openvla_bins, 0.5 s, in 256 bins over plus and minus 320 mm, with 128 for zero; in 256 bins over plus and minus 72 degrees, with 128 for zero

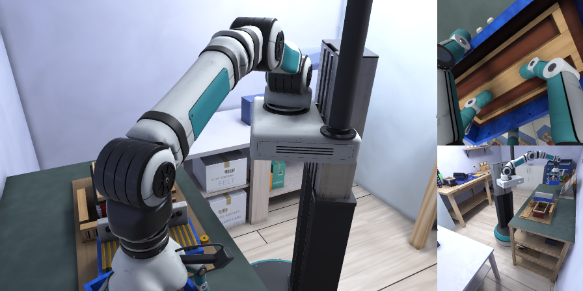R -91 256 477, 0 90 44, -78 28 -57, 143, tips 0 -86 145, 33 -11 145, 40 65 148, -40 65 148, -33 -11 145. Base. Camera 1510, -1 -90 -44

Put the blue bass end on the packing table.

128 128 127 128 128 128 206 128 128 128 128 129 128 128 128 128 128 128 128 127 129 128 133 118 128
